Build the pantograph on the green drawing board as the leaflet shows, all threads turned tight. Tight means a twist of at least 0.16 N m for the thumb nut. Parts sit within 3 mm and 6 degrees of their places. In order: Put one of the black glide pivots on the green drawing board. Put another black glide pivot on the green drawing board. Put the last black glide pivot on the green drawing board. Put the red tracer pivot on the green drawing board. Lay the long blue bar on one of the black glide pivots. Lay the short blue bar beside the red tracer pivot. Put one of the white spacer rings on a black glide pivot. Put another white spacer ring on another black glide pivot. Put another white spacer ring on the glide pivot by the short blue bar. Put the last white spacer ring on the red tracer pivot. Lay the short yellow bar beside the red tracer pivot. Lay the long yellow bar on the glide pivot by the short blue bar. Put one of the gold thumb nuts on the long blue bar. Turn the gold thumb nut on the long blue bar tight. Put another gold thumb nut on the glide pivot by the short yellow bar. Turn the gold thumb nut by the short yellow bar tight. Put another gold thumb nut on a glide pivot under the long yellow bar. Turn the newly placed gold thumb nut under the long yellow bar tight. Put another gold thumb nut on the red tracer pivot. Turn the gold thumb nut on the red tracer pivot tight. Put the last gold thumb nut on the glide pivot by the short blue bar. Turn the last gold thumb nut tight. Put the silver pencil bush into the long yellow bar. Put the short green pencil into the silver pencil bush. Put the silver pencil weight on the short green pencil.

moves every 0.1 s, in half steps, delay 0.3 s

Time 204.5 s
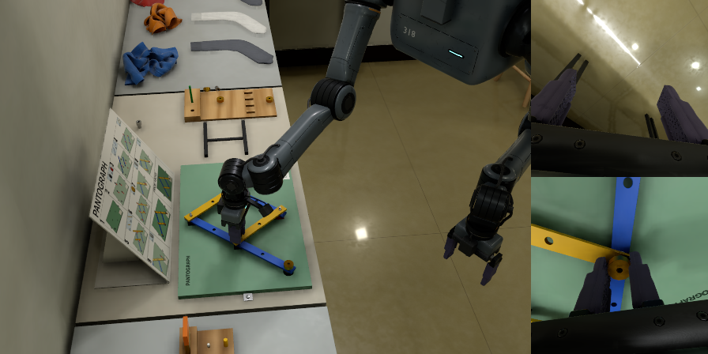C543 R482792509500600500462500407025e544716559 L620776469500600500565500424094e675727541

R498502500500606500500e500500500
R498502500500608500500e500500500
R498502500500608500500e502502500
R498502500500608502500e502502500
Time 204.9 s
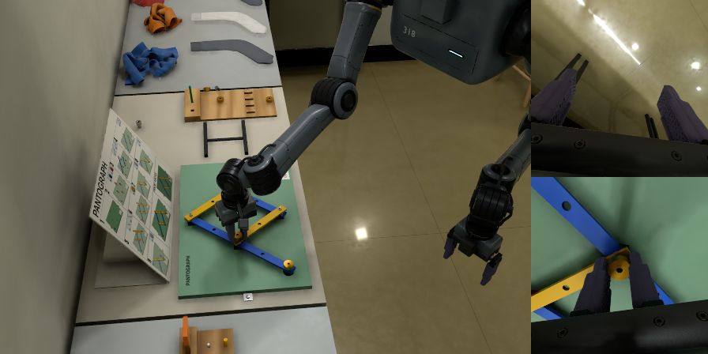C543 R482793509500600500406500466025e544712555 L620776469500600500565500424094e675726541

R498502500500600502500e502500500
R498502500500560500500
R498502500500520500500
hold
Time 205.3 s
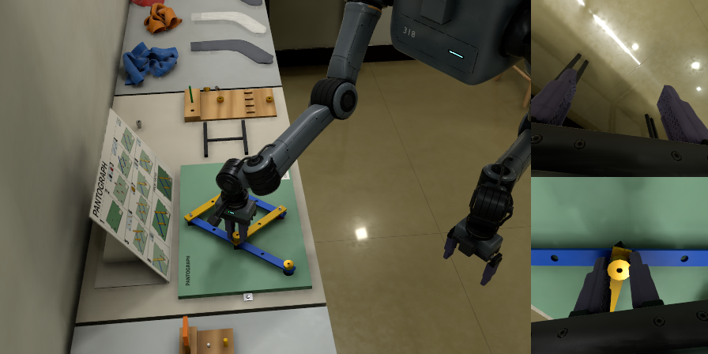C543 R482793509500600500412500547025e544712554 L620776469500600500565500424094e675727541

hold
R498502500500498502510
R498502500500498502509
hold
